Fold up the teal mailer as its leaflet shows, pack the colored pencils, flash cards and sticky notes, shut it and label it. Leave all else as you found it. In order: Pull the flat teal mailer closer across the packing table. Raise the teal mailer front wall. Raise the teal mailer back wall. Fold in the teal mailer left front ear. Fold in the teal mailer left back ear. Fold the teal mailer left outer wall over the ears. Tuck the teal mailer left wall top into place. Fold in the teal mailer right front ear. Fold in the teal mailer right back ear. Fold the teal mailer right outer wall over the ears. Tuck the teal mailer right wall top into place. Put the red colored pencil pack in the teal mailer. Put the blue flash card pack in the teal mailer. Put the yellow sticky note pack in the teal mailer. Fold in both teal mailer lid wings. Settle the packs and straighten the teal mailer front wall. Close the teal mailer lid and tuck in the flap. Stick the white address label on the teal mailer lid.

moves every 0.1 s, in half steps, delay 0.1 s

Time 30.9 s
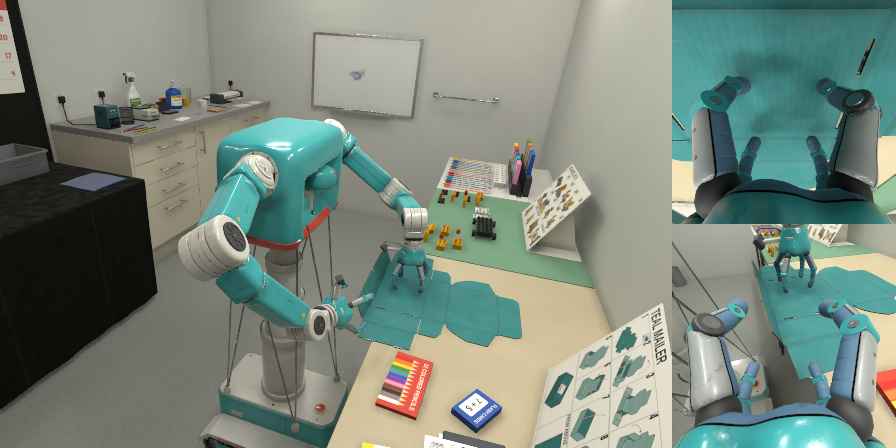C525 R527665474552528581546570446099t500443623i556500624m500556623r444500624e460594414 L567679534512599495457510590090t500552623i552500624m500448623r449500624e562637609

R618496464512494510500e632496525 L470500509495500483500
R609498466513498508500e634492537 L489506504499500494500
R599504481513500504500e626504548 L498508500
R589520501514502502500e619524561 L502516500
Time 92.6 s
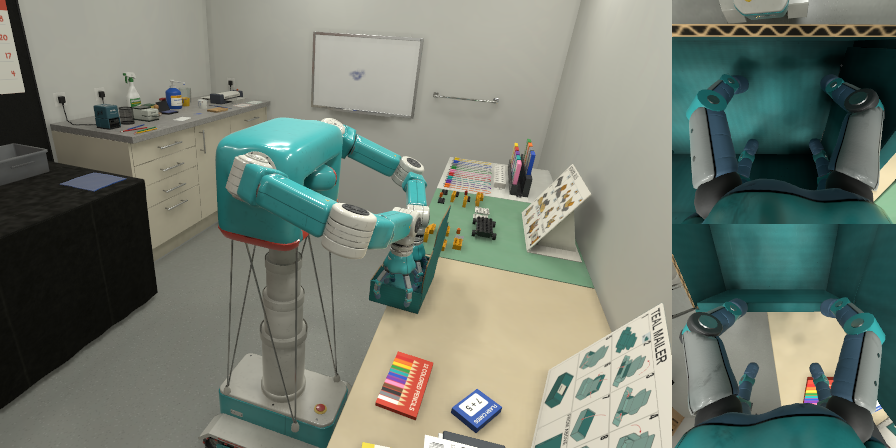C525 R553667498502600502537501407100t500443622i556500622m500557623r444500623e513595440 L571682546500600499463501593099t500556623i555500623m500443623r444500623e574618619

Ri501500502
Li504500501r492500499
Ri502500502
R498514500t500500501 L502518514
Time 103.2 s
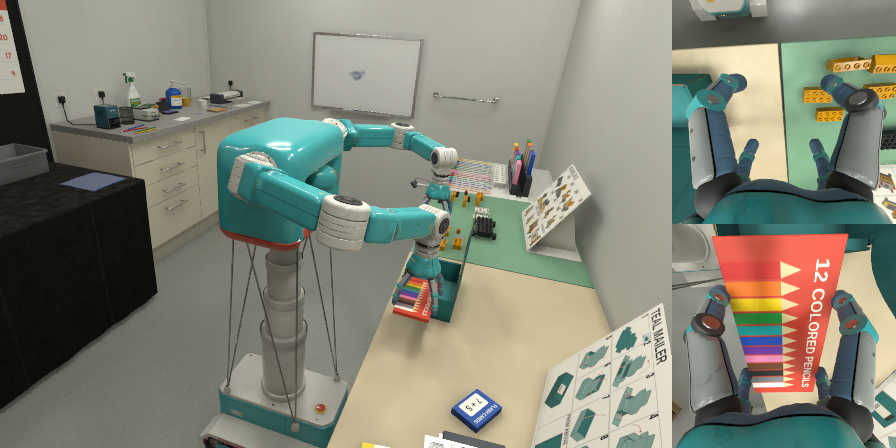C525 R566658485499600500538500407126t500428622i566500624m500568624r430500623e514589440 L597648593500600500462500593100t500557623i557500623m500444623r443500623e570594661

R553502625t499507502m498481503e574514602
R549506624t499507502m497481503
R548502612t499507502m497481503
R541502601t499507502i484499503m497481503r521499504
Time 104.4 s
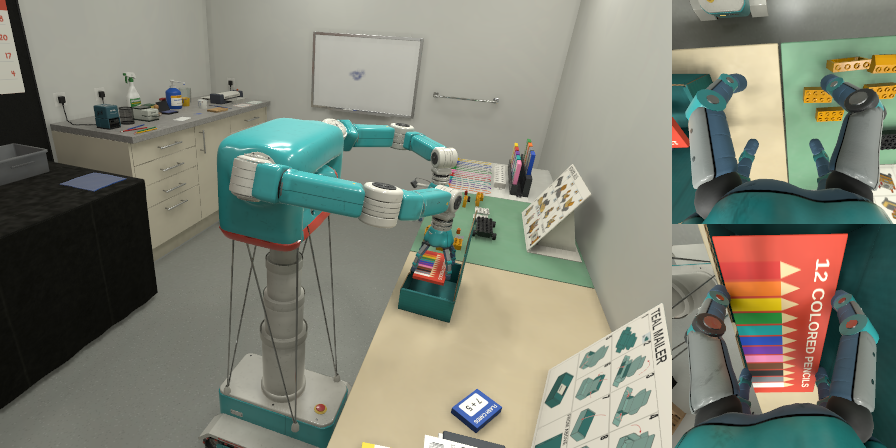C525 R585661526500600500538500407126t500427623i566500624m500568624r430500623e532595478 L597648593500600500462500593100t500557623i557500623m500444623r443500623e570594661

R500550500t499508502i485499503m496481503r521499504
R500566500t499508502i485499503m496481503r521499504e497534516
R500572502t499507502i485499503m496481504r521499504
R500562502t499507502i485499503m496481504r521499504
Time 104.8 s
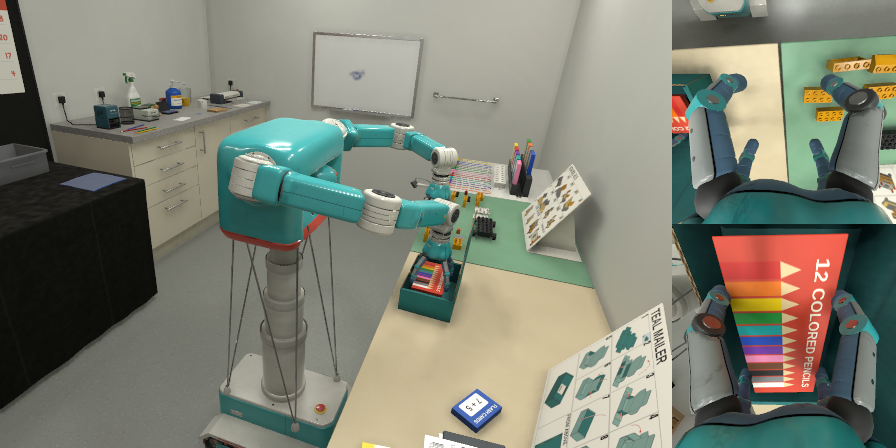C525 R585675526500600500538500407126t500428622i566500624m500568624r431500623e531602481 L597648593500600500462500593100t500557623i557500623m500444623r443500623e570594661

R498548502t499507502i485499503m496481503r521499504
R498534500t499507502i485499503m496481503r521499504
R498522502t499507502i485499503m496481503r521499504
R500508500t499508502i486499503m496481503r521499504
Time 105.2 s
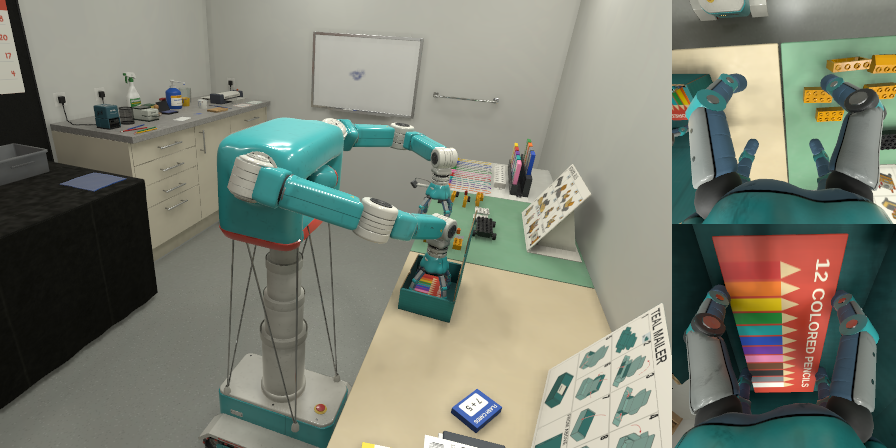C525 R585683526500600500538500407126t500428622i566500624m500568624r431500623e530608484 L597648593500600500462500593100t500557623i557500623m500444623r443500623e570594661

Rt498508502i486499503m495481503r521499504
Rt498508503i486499503m495481504r521499504
R498500500t498507503i486499503m495481504r521499504
Rt498507503i486499503m495481504r521499504
R500498500500500500500t498508502i486499503m495481504r521499504
Rt498508502i486499503m495481504r521499504
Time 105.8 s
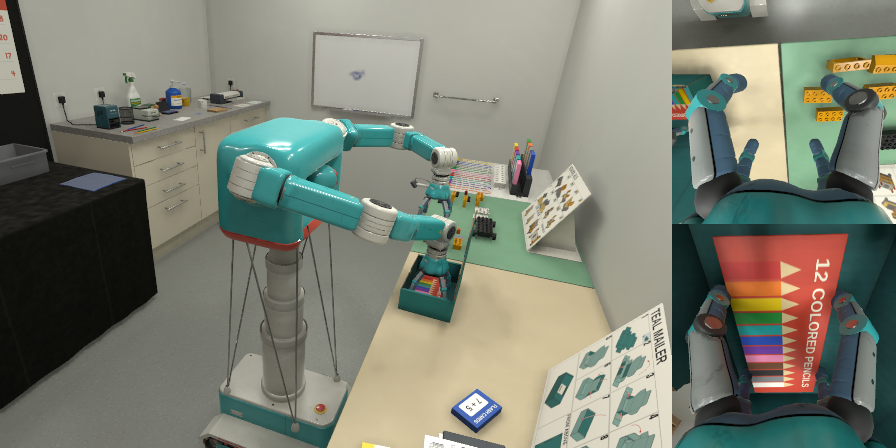C525 R585683526501600500538500407126t500428623i566500624m500568624r431500623e530608484 L597648593500600500462500593100t500557623i557500623m500444623r443500623e570594661

Rt498508502i486499503m495481504r521499504
Rt498507502i486499503m495481503r521499504
R498496500500500500500t498507502i486499503m495481503r521499504
Rt498508502i486499503m495481503r521499504
Rt498508502i486498503m495482503r521498504
Rt498508503i487498503m495482504r521498505
Rt498507503i487499503m497482504r520499504
R500498502t499503501i494499501m498492502r509499502 L467496513
Rt500500499i500500501m500499500r499500500 L420496529
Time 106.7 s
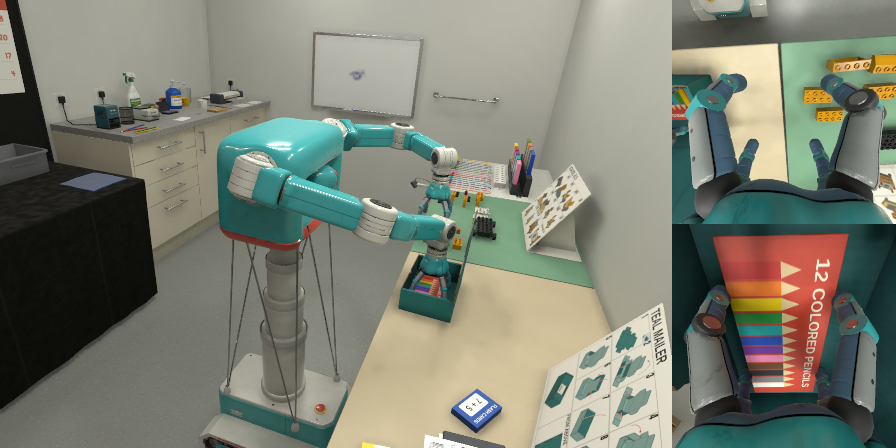C525 R585683526501600500538500407126t500428623i567500624m500568624r431500623e530608484 L597648594500600500462500593100t500557623i557500623m500444623r443500623e569594663

R496480501t500499500i502500500m500501500r498500500 L411496531
R496452499500500502500t500498500i503500500m500502500r498500500 L437498522
R496424497t500496499i503500499m500503500r497500499 L470498511
R491408494t500492496i509500496m500509496r492500496 L489498504
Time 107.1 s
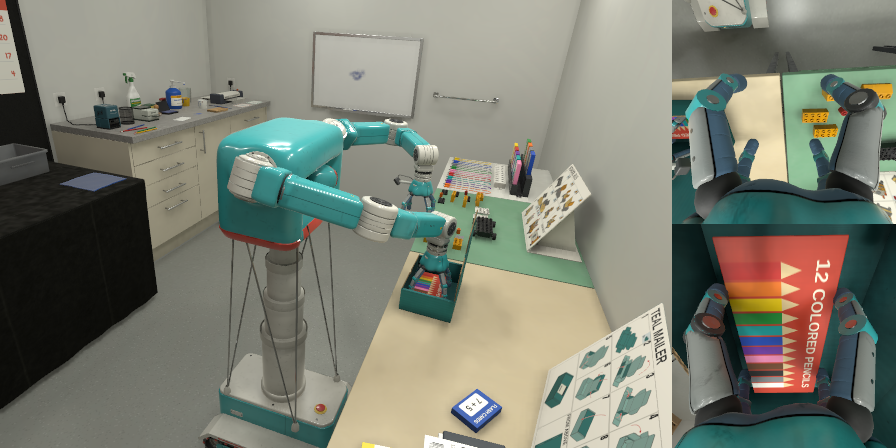C525 R585677526500600500538500407126t500425622i570500624m500571623r427500623e531603481 L581648599501600500462500593100t500557623i557500623m500444623r443500623e564592670

R480410476i510500495m500510495r491500495
R466428449t500497498i508500496m500507496r494500497e487452423
R460452424500504500500r498500499e477462409
R461476406500508500500e468478405
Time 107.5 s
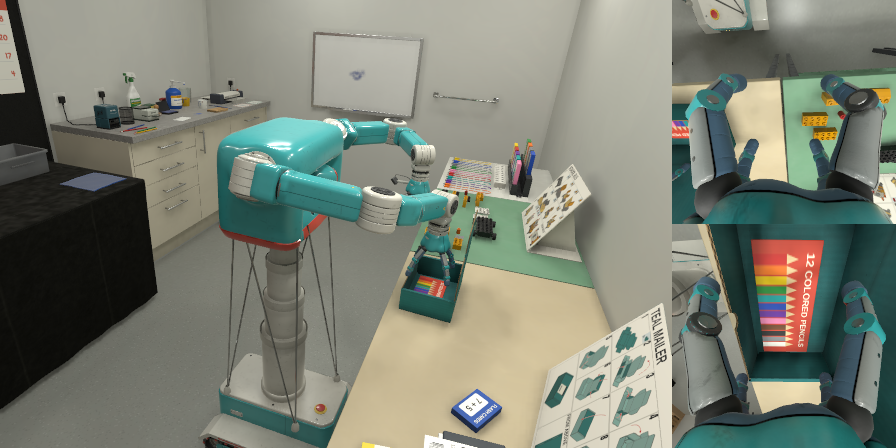C525 R580660518500600500537500407126t500419618i579500620m500580619r419500619e529592465 L581648600500600500462500593100t500557623i557500623m500444623r443500623e564592670

R464492394500514502500e458492405
R466494382500520502500e446492403
R467496375500524500500e441490409
R469496373500524500500
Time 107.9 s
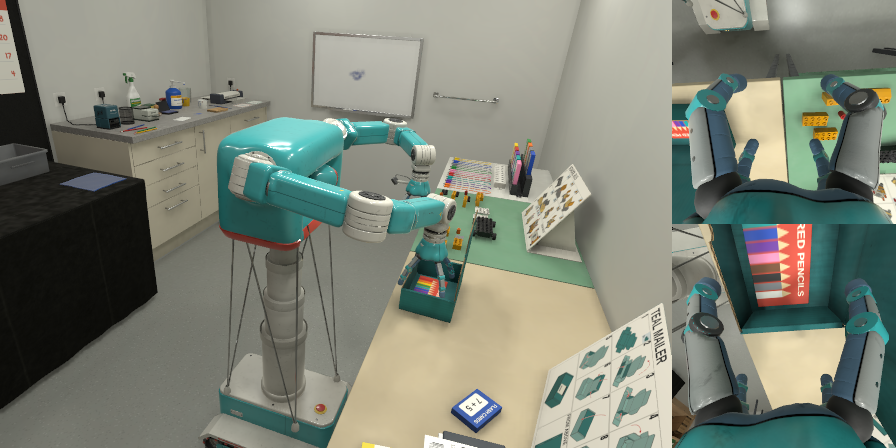C525 R572658493500600500525500403126t500419619i579500619m500580619r420500619e517590444 L581648599500600500462500593100t500557623i557500623m500444623r443500623e564592670

R473496376500524502500
R480496379500522500500
R488500382500520500500
R497502380500520500500e459494467
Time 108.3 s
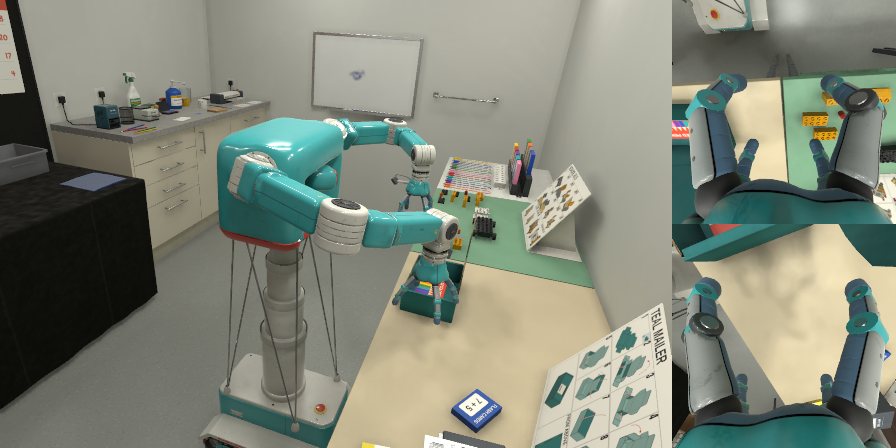C525 R567658466500600500508500400126t500419619i579500619m500580619r420500619e504589430 L581648599500600500462500593100t500557623i557500623m500444623r443500623e564592670

R505504379500520500500
R510506382500520500500
R512508386500520500500
R512506395498518500500
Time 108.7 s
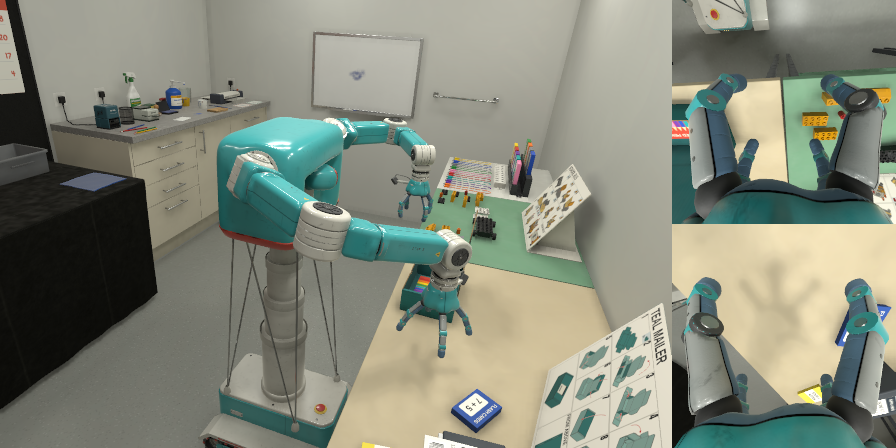C525 R568659439500600501493501400126t500419619i579500619m500580619r420500619e498590427 L581648599500600500462500593100t500557623i557500623m500444623r443500623e564592670

R511506413498514500500
R510504433500512500500
R506500456500508500500
R501498482
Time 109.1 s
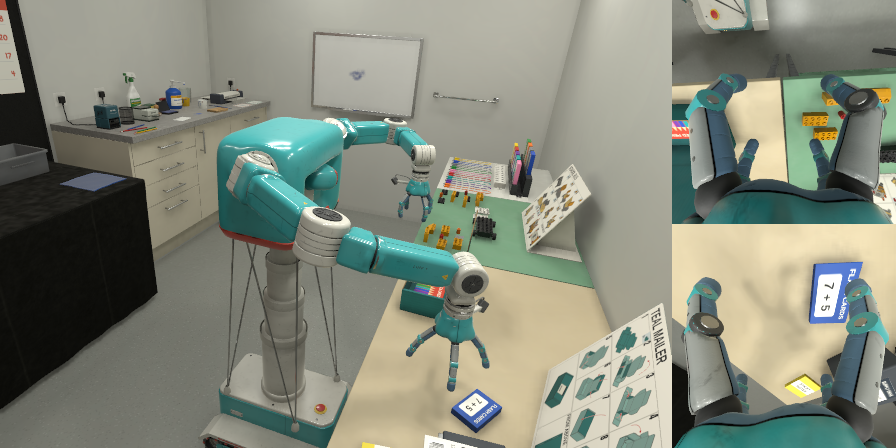C525 R570661422500600501482501402126t500419619i579500619m500580619r420500619e500593428 L581648599500600500462500593100t500557623i557500623m500444623r443500623e564592670

hold
hold
B502500500
B511500500
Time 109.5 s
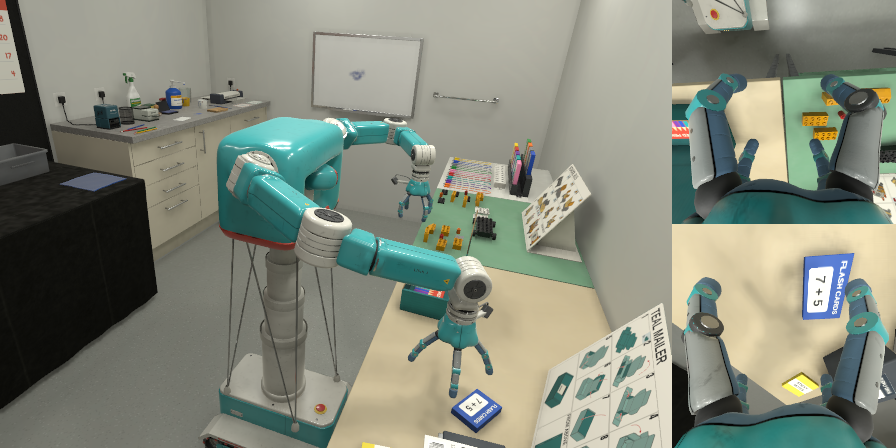C525 R570661420500600501482501402126t500419619i579500619m500580619r420500619e500593428 L581648599500600500462500593100t500557623i557500623m500444623r443500623e565592670

B525500500
B535500500
B537500500
B530500500
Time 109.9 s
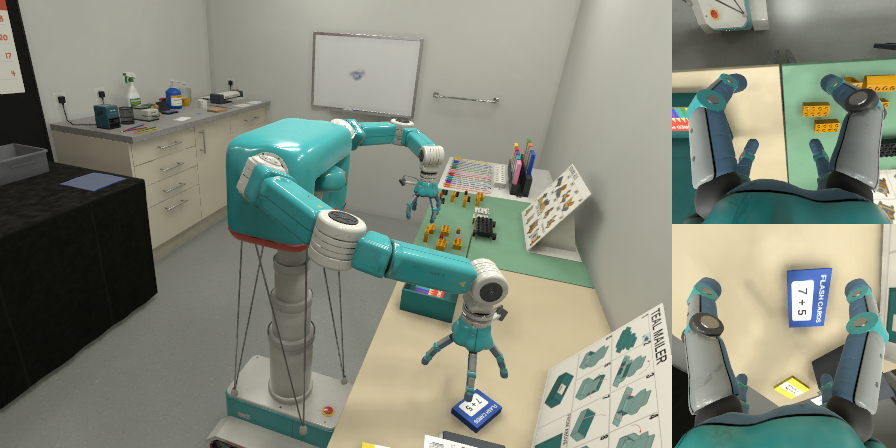C525 R582661416500600501482501402126t500419619i579500619m500580619r420500619e513593423 L593649595500600500462500593100t500557623i557500623m500444623r443500623e577592666

B515500500
hold
hold
hold
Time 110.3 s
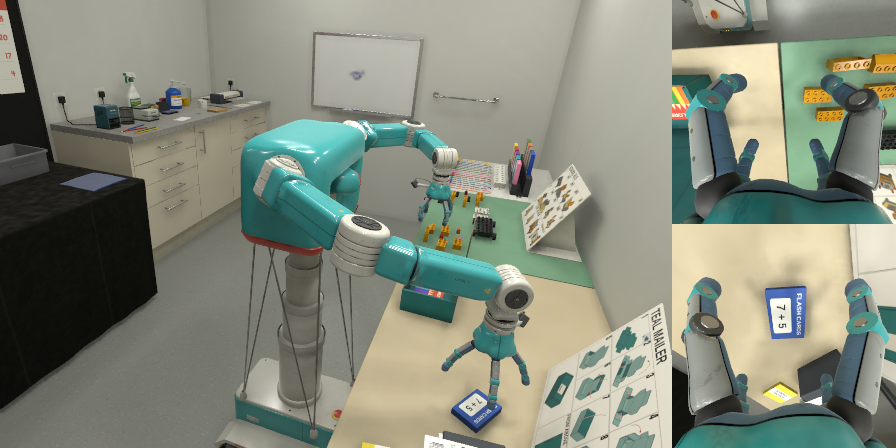C525 R586661415500600500482500402126t500419619i579500619m500580619r420500619e516593422 L597648594501600500462500593100t500557623i557500623m500444623r443500623e581591664

hold
hold
hold
hold
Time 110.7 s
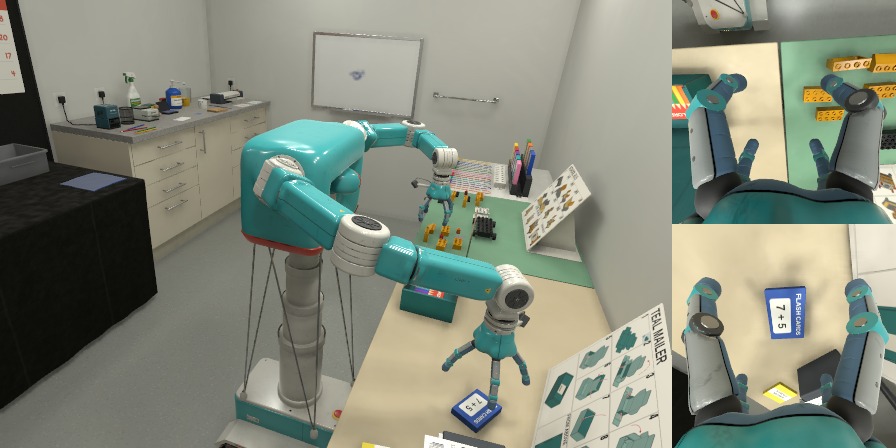C525 R587661414500600501482501402126t500419619i579500619m500580619r420500619e516593422 L597648594500600500462500593100t500557623i557500623m500444623r443500623e581592664

hold
R499528496500496500500t500506503i496500502m500498501r505500502
R497556493500492500500t500514505i488500504m500490505r513500504
R497570493498492500500t500513504m500489505
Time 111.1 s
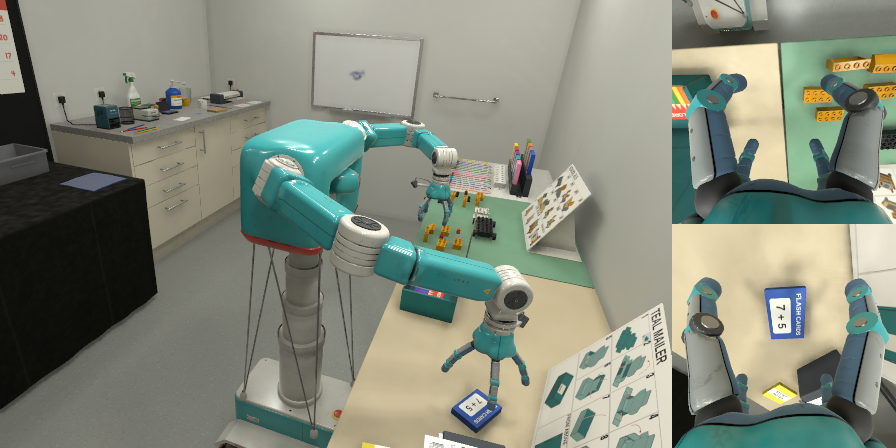C525 R586666414500600501484500401126t500422620i578500620m500580619r422500620e517596423 L597648594500600500462500593100t500557623i557500623m500444623r443500623e581592664

R499568494498494500500i490500502m500490503
R498558498500496500500i494500501m500492501r506500501
R498542500m500494500
R498530500t500501500
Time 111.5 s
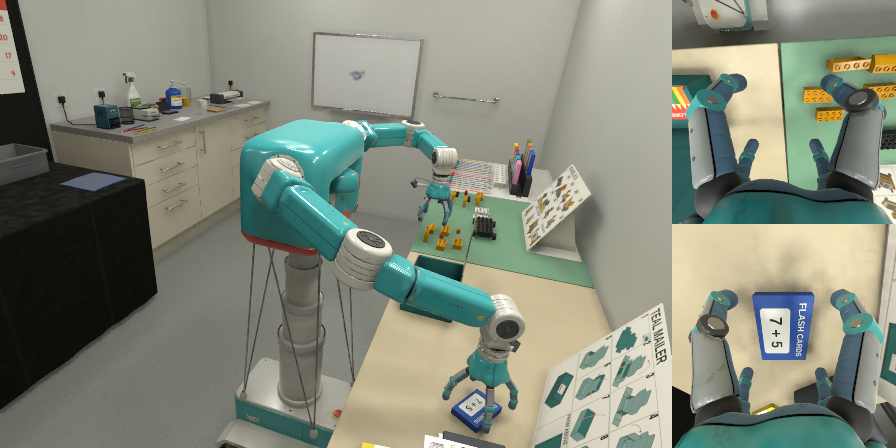C525 R586680413499600500488500401121t500433623i566500623m500567623r433500623e519604426 L597648594500600500462500593100t500557623i557500623m500444623r443500623e581592664

R498520502t500499501i493500501m500492501r507500501
R498510502t500508503i480500502m500480502r520500502
Rt500501500i499500500m500499500r501500500
Rt500501499i504500499m500505499r495500499
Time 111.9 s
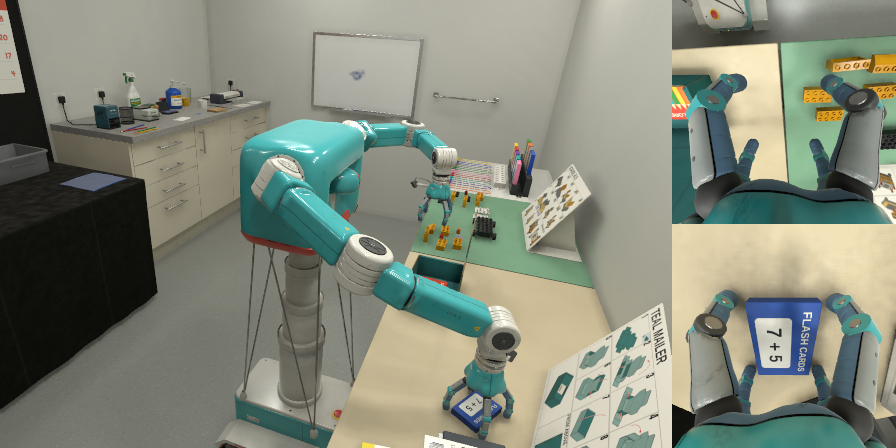C525 R586684413500600500487500401107t500437625i557500624m500557624r445500624e520606427 L597648594500600500462500593100t500557623i557500623m500444623r443500623e581592664

Ri510500498m500511498r489500498
Rt500502499i500500499m500498499r502500499
Rt500511500i489500500m500489500r511500500
Rt500515500i488500500m500487500r512500500
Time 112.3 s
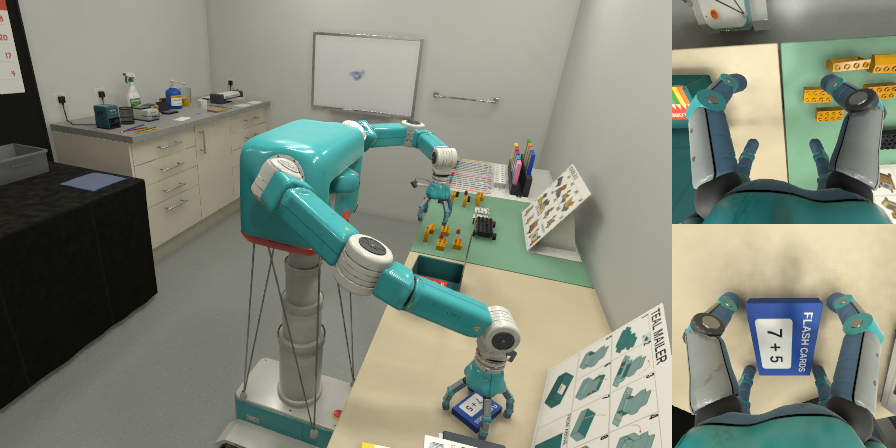C525 R586684413500600500488500401111t500437623i562500623m500562623r439500623e520606427 L597648594500600500462500593100t500557623i557500623m500444623r443500623e581592664

Ri488500500m500487500r512500500
Ri488500500m500487500r512500500
Rt500493500i497500500m500496500r503500500
Rt500498500i490500500m500490500r509500500
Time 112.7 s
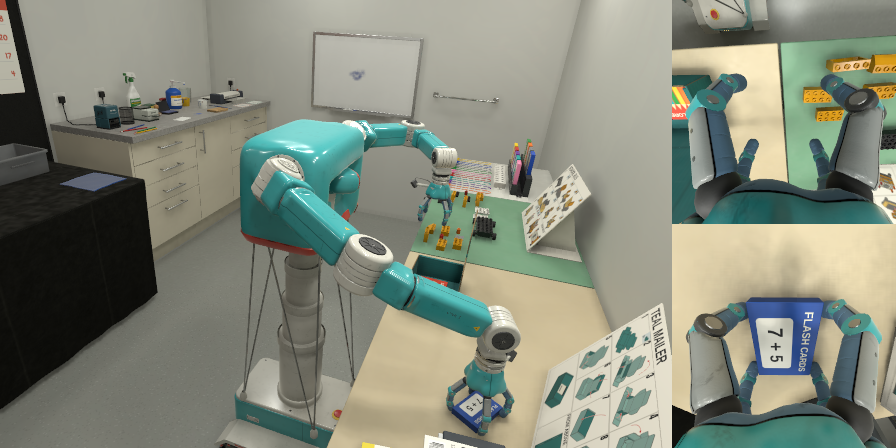C525 R586684413500600500488500401092t500448624i553500623m500553623r449500623e520606427 L597648594500600500462500593100t500557623i557500623m500444623r443500623e581592664

Rt500505501i484500500m500484500r516500500
Rt500509500i482500499m500480499r519500498
hold
R498498500t500508500r519500498
hold
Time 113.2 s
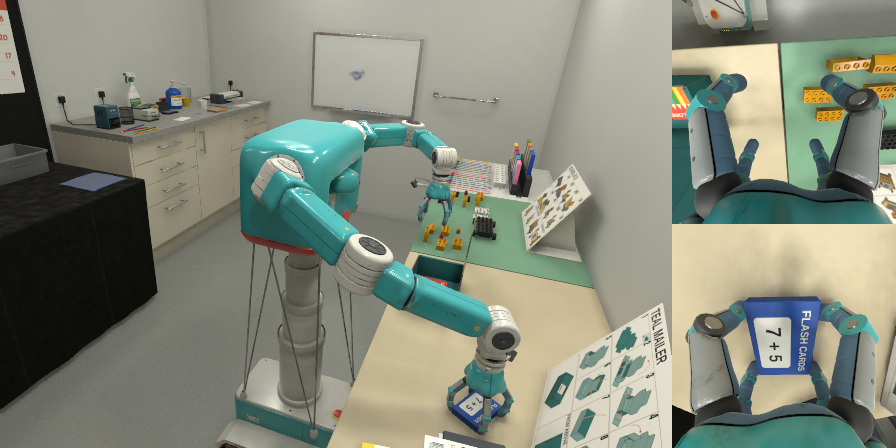C525 R586684413500600500488500401091t500446624i550500623m500551623r449500623e520606427 L597648594500600500462500593100t500557623i557500623m500444623r443500623e581592664

hold
R500480502
R501460506
R501436504
R499418504e487450482
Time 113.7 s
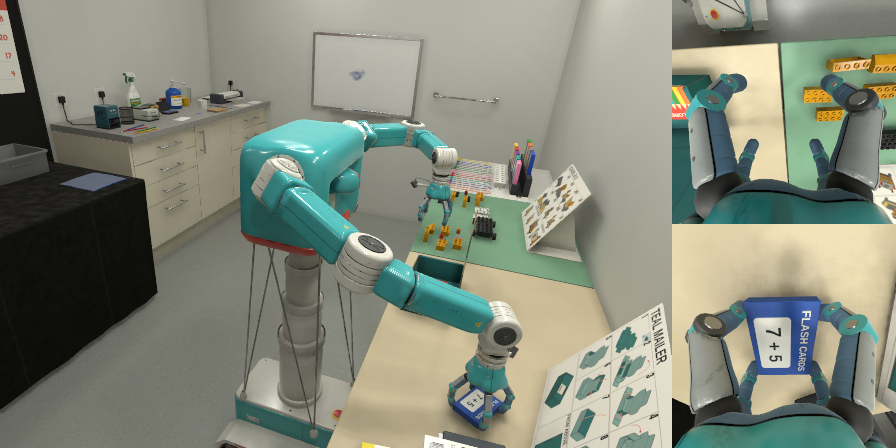C525 R587679414500600500488500401092t500446624i549500623m500551623r449500623e518602425 L597648594500600500462500593100t500557623i557500623m500444623r443500623e581592664

R499406508500498500500e485442481
R494410521500496500500e485450481
R484436558500488500500e479462482
R471464595500482500500e478470484
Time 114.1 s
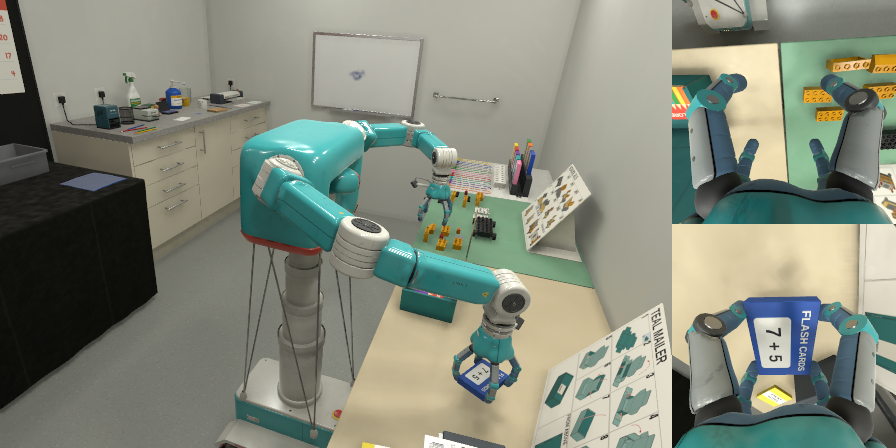C525 R586660417500600500490500400092t500446624i549500623m500551623r449500623e515591421 L597648594500600500462500593100t500557623i557500623m500444623r443500623e581591664

R459482611500480500500e474484483
R446494614500480500500e480492486
R439496615502480500500e482492489
R439494617502480500500e494494497
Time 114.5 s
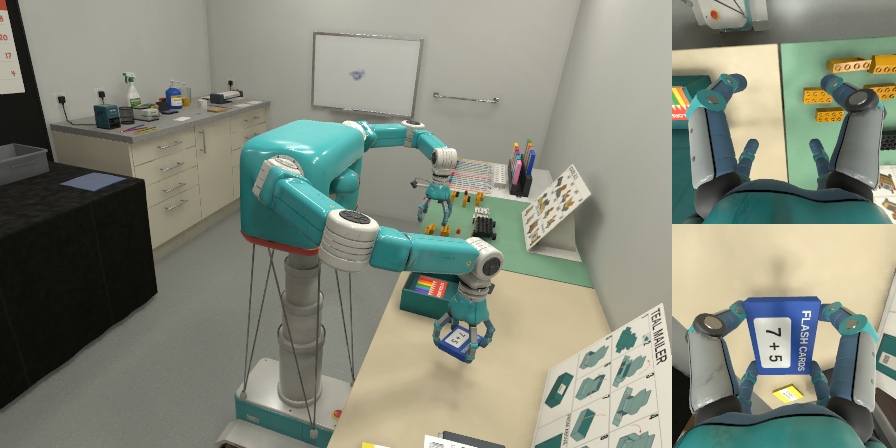C525 R577658442500600499505499400092t500446624i549500623m500551623r449500623e510588418 L598648594500600500462500593100t500557623i557500623m500444623r443500623e581592664

R447498619502480502500e515498509
R464496616500482500500m499482499e535504522
R486500613500484500500m499482499e553512536
R509498613502484500500m499482499
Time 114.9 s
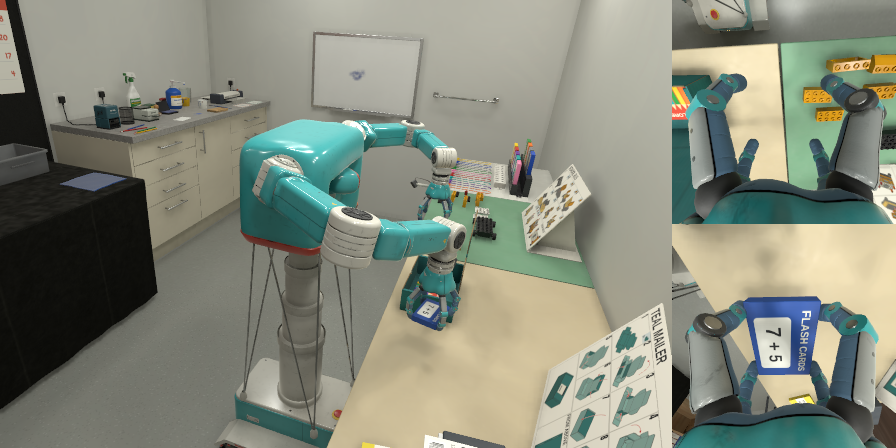C525 R567658467500600499519499402092t500446624i549500623m500551623r449500623e517589422 L597648594500600500462500593100t500557623i557500623m500444623r443500623e581591664

R524500618502486500500m498482499
R535500626500488500500m498482499
R539502628500488500500i485501499m498482499
R539502628500488500500i485501499m498482499e573512604
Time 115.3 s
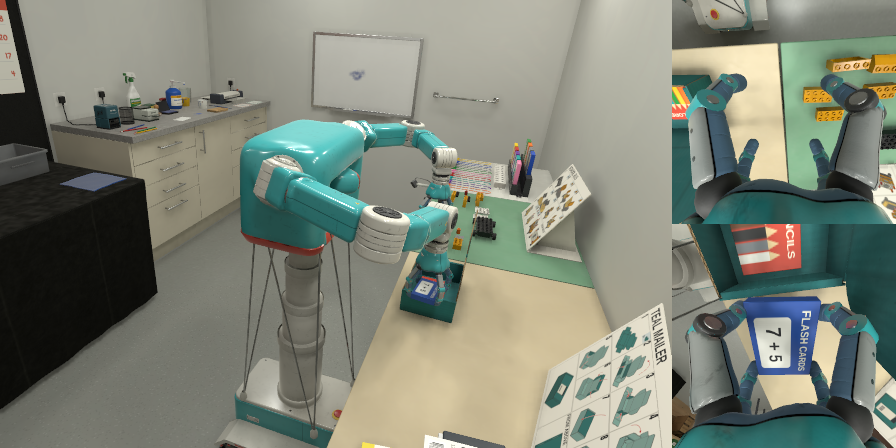C525 R574659494500600500530500405091t500446624i549500623m500551623r449500623e534593439 L597648594500600500462500593100t500557623i557500623m500444623r443500623e581592664

R538502620500490500500i485501499m498482499e561506604
R536502610502492498500i485501499m498482499r519501499
R529502588502494498500i485501499m498482499r519501499
R521500565500496498500i485501499m498482499r519501499
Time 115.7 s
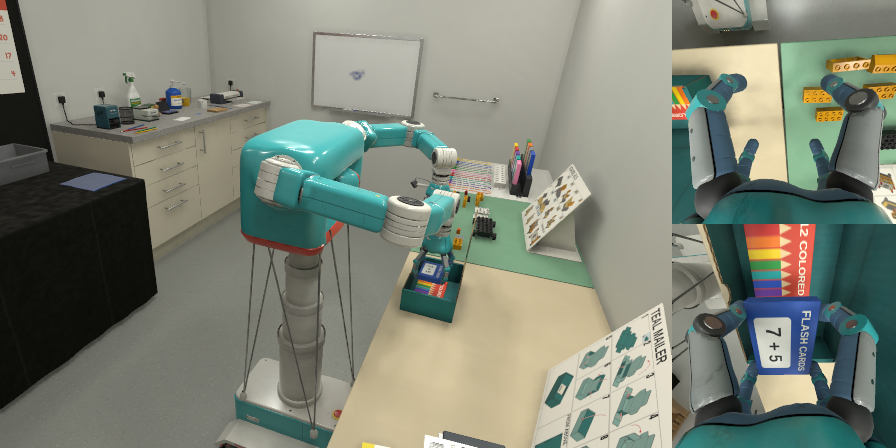C525 R583660519500600500536500407091t500446624i549500623m500551623r449500623e546595461 L597648594500600500462500593100t500557623i557500623m500444623r443500623e581592664

R510500536500496500500i485501499m498482499r519501499
Ri485501499m498482499r519501499
R500496500500500498500m498482499r519501499
Rm498482499r519501499
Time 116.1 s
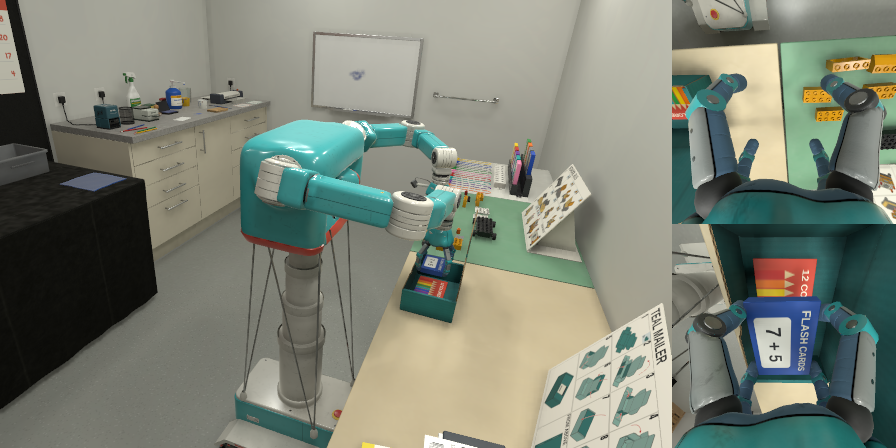C525 R585660526500600500538500408091t500446624i549500623m500551623r449500623e547595466 L597648594500600500462500593100t500557623i557500623m500444623r443500623e581592664

Rm498482499r519501499
Rm497482499r519501499
Ri485501500m497482499r519501499
R498496498i485501500m497482499r519501499
Ri485501499m497482498r519501498
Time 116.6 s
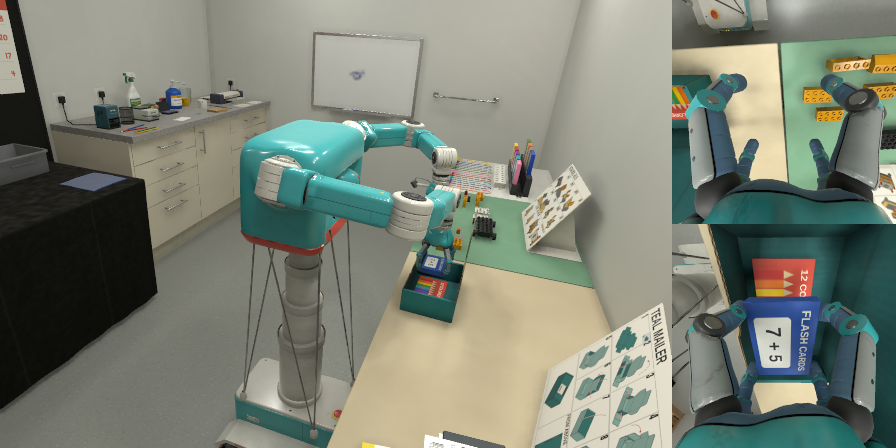C525 R585660526500600500538500408091t500446624i549500623m500551623r449500623e547595465 L597648594500600500462500593100t500557623i557500623m500444623r443500623e581592664

Ri485501499m497482499r519501499
R500498500i485501499m497482499r519501499
Ri485501499m497482499r519501499
Ri485501499m497482499r519501499
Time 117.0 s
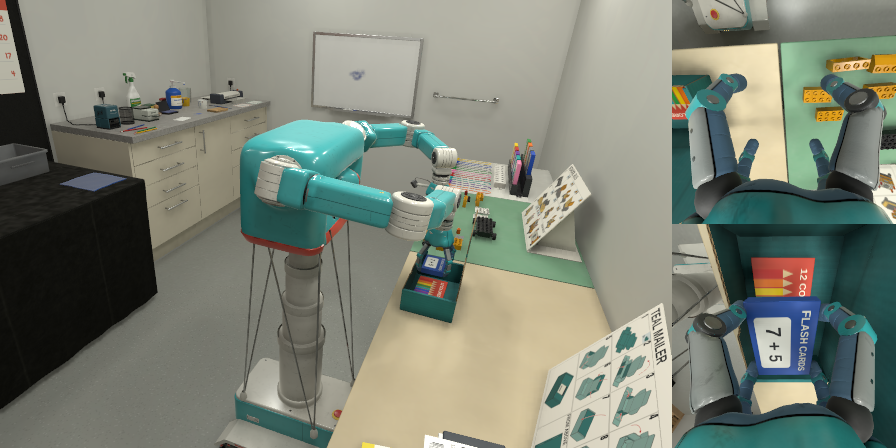C525 R585660525500600500538500408091t500446624i549500624m500551623r449500623e547595465 L597648594500600500462500593100t500557623i557500623m500444623r443500623e581592664

R498510500i485501499m497482499r519501499
R500534500i485501499m497482499r519501499
R502554498500498500500i485501499m497482499r519501499
R502562498i486501499m497482499r519501499
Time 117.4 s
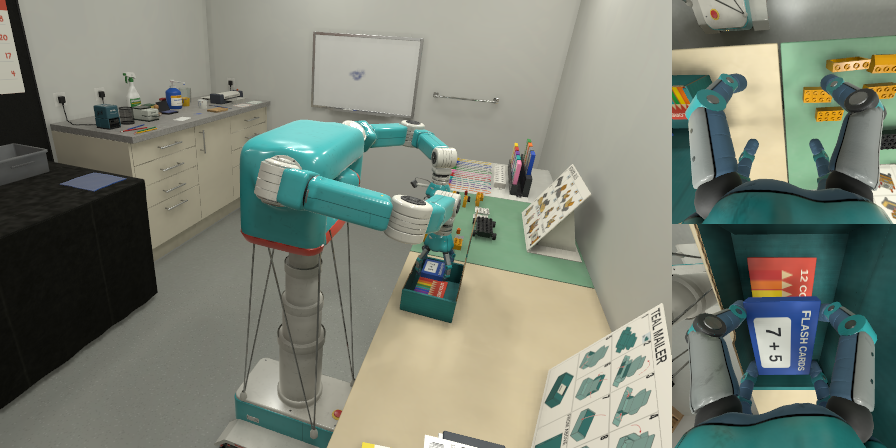C525 R586667525500600500539500408091t500446624i549500624m500551623r449500623e546600466 L597648594500600500462500593100t500557623i557500623m500444623r443500623e581592664

R502558500i486501499m497482499r519501499
R500546500i486501499m497482499r519501499
R498536502i486501499m497482499r519501499e498516510
R498524500i486501499m496482499r519501499
